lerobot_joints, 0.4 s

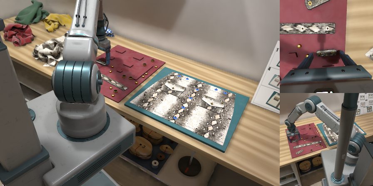R joints -43 57 6 81 -7 42 42, 469 441 38, 0 0 -100, -17 98 0, 90. Torso joints 522. Base. Camera -211 -485 712, 58 53 -62, 70 -72 4
{"j1.pos": -43.4, "j2.pos": 57.2, "j3.pos": 6.0, "j4.pos": 81.2, "j5.pos": -7.5, "j6.pos": 42.0, "j7.pos": 42.2, "grip.pos": 82, "t1.pos": 522.3, "forward.pos": 0.0, "left.pos": 0.0, "turn_left.pos": 0.0}

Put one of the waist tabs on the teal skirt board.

{"j1.pos": -43.5, "j2.pos": 58.3, "j3.pos": 5.8, "j4.pos": 81.0, "j5.pos": -7.5, "j6.pos": 40.9, "j7.pos": 42.3, "grip.pos": 82, "t1.pos": 522.3, "forward.pos": -0.1, "left.pos": 0.0, "turn_left.pos": 0.0}
